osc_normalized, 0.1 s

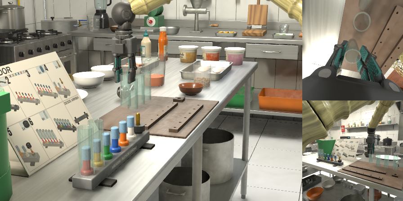R 776 -491 1026, -1 0 -100, -92 39 1, 37. Base. Camera 803 1325 1388, -6 -97 -24, -100 7 -1

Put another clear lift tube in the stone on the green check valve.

[0.009, 0.069, 0.123, 0.000, 0.000, 0.000, 0.99, 0.000, 0.000, 0.000]
